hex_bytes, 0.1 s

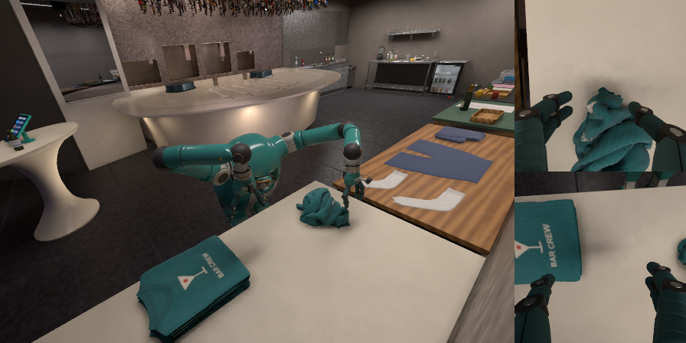R -74 549 699, 0 100 0, 78 0 63, 126, tips 0 -75 146, 12 74 147, -12 74 147. L 391 646 855, 10 99 -11, -78 1 -63, 80, tips 0 49 146, 12 -48 147, -12 -48 147. Base. Camera 788, -3 48 88, 100 6 0

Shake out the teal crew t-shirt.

8008008008008008000008008008008008008008008008007D08508BC7F87AF7FF5D6800800800800800800800800800800800800
